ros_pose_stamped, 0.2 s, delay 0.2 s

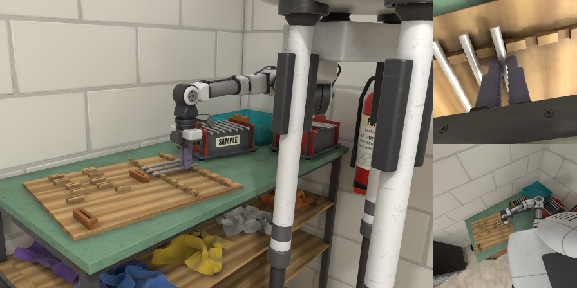R 532 224 36, 0 0 -100, -98 -21 0, 9. Base. Camera -523 687 413, 85 -46 -26, -47 -88 2
pose: {position: {x: 0.5317, y: 0.2238, z: 0.0356}, orientation: {x: 0.779, y: -0.627, z: -0.001, w: 0.000}}
gripper: {position: 0.0089}
base: {forward: 0.0000, left: 0.0000, turn_left: 0.000}

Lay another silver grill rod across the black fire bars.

pose: {position: {x: 0.5337, y: 0.2166, z: 0.0664}, orientation: {x: 0.773, y: -0.634, z: -0.001, w: 0.000}}
gripper: {position: 0.0000}
